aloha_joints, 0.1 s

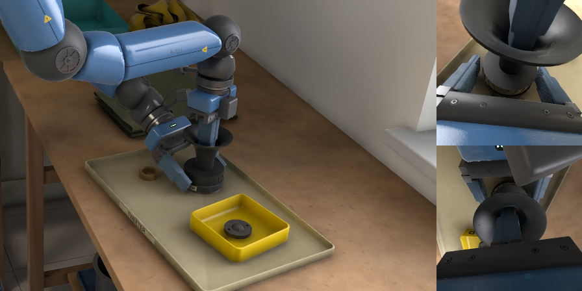R joints -12 18 75 0 -93 70, 537 -118 89, 0 0 -100, 85 53 0, 0. L joints -22 20 35 89 -38 68, 536 -115 28, 37 -81 -45, -91 -41 0, 94. Torso joints 815. Base. Camera -31 -1185 736, 43 77 -47, 90 -43 11
[-0.382, 0.355, 0.618, 1.551, -0.662, 1.189, 1.00, -0.210, 0.317, 1.306, -0.002, -1.625, 1.222, 0.00, 0.815, 0.000, 0.000, 0.000]

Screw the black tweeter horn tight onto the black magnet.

[-0.381, 0.348, 0.631, 1.541, -0.663, 1.200, 1.00, -0.210, 0.318, 1.306, -0.002, -1.627, 1.222, 0.02, 0.815, 0.000, 0.000, 0.000]
